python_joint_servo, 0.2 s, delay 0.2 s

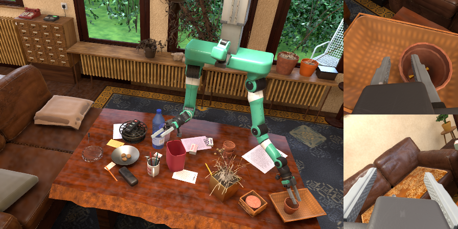R joints -8 0 123 -43 -43 71, 474 -249 417, 94 -34 -2, -29 -76 -58, 80. L joints 53 17 53 6 -21 -3, 319 608 82, 49 59 -64, 80 -60 6, 34. Torso joints 291. Base. Camera 1541 197 1417, -76 -26 -59, -36 93 5
right.servo_j([-0.136, -0.002, 2.144, -0.756, -0.749, 1.231])
right.gripper.move(0.080)
left.servo_j([0.924, 0.299, 0.933, 0.102, -0.360, -0.046])
left.gripper.move(0.034)
torso.move(0.291)
base.move(0.000, 0.000, 0.000)

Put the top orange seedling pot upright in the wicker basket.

left.servo_j([0.928, 0.225, 1.228, 0.084, -0.543, -0.021])
left.gripper.move(0.074)
